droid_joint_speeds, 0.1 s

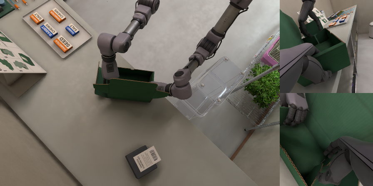R joints 51 -20 52 7 -78 -45, 674 -15 939, 1 -10 -99, 55 83 -8, 53, tips 15 12 124, 24 80 125, 5 80 125, -14 83 122, -35 81 109. L joints 24 5 87 49 -90 -41, 550 163 874, -11 -26 -96, -59 79 -15, 7, tips 15 -38 123, 21 -58 125, 5 -60 124, -12 -60 122, -31 -61 109. Torso joints 477. Base. Camera 975 252 1961, -31 -10 -95, -64 76 13

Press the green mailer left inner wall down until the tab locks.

[-0.01, 0.00, 0.02, 0.00, -0.01, 0.00, 0.45, 0.000, 0.000, 0.000, 0.000, 0.000, 0.000, 0.000, 0.000, 0.000, 0.000, 0.000, 0.000, 0.000, 0.000, 0.000, -0.02, -0.01, -0.03, -0.01, 0.04, -0.04, 1.00, 0.000, 0.000, 0.000, 0.000, -0.011, 0.010, 0.000, 0.012, -0.005, 0.000, 0.000, 0.000, -0.018, 0.000, 0.002, -0.001, 0.000, 0.000, 0.00]
